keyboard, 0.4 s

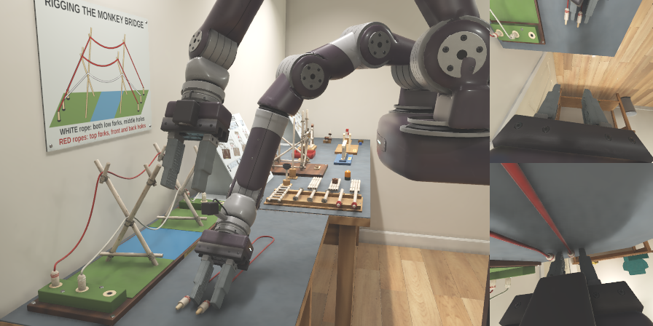R -66 376 705, -30 64 -71, 92 0 -39, 30. L -91 149 634, -17 89 -42, 92 0 -39, 42. Base. Camera 395, 0 19 98, 100 0 0

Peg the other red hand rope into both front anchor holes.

R> f1 x30
